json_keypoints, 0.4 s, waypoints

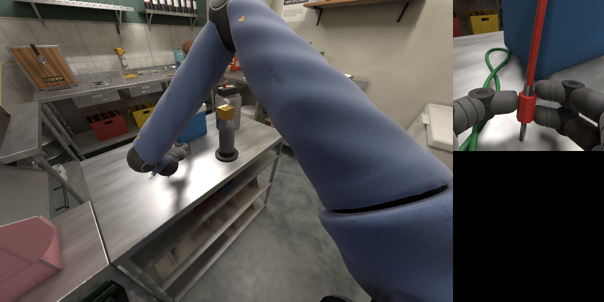R 816 113 879, 93 1 -38, 2 -100 1, 14, tips 0 -21 159, 15 15 160, -15 15 161. Base. Camera 141 -18 1342, 78 -16 -60, -20 -98 0
{"arm": {"points": [705.1, 111.2, 924.7, 815.8, 129.3, 878.9, 816.4, 95.7, 879.3], "thumb": [0.0, -21.1, 159.0], "index": [15.2, 15.0, 160.2], "middle": [-15.2, 15.0, 160.6]}, "base": [0.0, 0.0, 0.000]}

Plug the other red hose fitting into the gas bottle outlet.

{"arm": {"points": [705.2, 110.7, 925.5, 816.0, 122.2, 879.8, 816.4, 101.8, 880.0], "thumb": [0.0, -4.0, 149.0], "index": [15.2, 2.8, 153.3], "middle": [-15.2, 1.3, 153.3]}, "base": [0.0, -0.1, -0.001]}
